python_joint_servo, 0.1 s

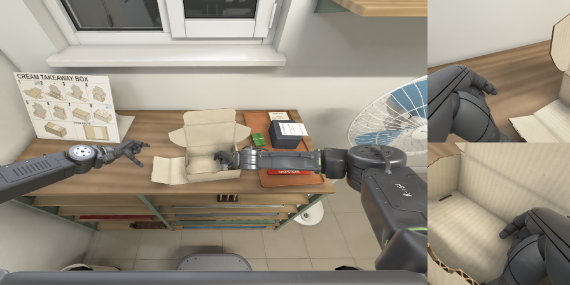R joints 64 34 -104 96 28 -31 86, 488 -18 783, -12 36 -93, 95 30 0, 45, tips 15 0 104, 13 80 104, 5 36 62, -8 34 55, -18 33 50. L joints 58 73 -93 97 146 -11 -30, 497 275 859, 3 -62 -78, -99 9 -10, 54, tips 12 6 105, 12 -84 105, 5 -37 63, -8 -34 55, -18 -33 50. Torso joints 740. Base. Head 0 52. Camera 126 1 1404, 62 0 -78, 0 -100 0
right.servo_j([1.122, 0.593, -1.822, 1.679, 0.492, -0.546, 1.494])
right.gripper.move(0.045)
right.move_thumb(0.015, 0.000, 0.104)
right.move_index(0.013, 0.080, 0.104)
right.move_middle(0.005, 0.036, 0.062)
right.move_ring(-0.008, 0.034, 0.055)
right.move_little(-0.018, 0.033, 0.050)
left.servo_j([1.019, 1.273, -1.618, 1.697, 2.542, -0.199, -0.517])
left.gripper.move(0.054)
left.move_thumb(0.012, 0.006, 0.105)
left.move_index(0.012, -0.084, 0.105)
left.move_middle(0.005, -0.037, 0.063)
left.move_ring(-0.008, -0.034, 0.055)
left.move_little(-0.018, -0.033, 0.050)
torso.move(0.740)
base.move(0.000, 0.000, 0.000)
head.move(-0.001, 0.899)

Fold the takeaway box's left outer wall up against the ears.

right.servo_j([1.099, 0.586, -1.815, 1.662, 0.466, -0.546, 1.505])
right.gripper.move(0.030)
right.move_thumb(0.012, 0.009, 0.104)
right.move_index(0.011, 0.075, 0.105)
right.move_ring(-0.008, 0.033, 0.054)
left.servo_j([0.460, 1.177, -1.044, 1.602, 2.852, -0.214, -0.921])
left.gripper.move(0.053)
left.move_index(0.012, -0.084, 0.106)
